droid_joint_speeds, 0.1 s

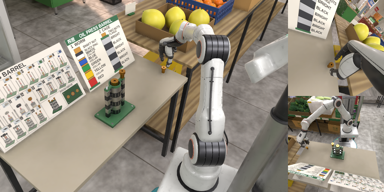R joints 63 28 87 15 38 -49, 440 -595 88, -1 0 -100, 76 -65 -1, 26, tips 21 34 177, 21 100 178, 9 62 106, -14 57 94, -30 55 85. Torso joints 406. Base. Camera 73 635 959, 27 -69 -67, -91 -41 6

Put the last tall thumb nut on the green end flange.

[-0.01, 0.08, 0.02, 0.05, -0.13, 0.00, 0.82, 0.000, 0.000, 0.000, 0.000, 0.000, 0.000, 0.000, 0.000, 0.000, 0.000, 0.000, 0.000, 0.000, 0.000, 0.000, 0.000, 0.000, 0.000, 0.00]
